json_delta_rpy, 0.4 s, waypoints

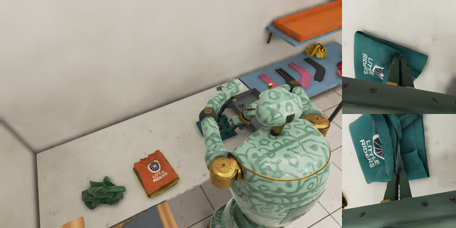R 401 -34 856, 26 39 -89, -6 -91 -41, 5. L 537 -50 857, 0 36 -93, -5 -93 -36, 3. Base. Camera -192 550 1914, 62 -23 -75, -42 -91 -6

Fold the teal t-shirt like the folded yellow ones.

{"right": {"position": {"x": -1.9, "y": -13.5, "z": -18.4}, "rotation": {"roll": 1.8, "pitch": -0.2, "yaw": 0.0}, "grip": 0.00}, "left": {"position": {"x": -1.4, "y": -14.0, "z": -17.9}, "rotation": {"roll": 1.5, "pitch": -0.4, "yaw": -0.5}, "grip": 0.00}, "base": {"forward": 0.0, "left": 0.1, "turn_left": 0.0}}
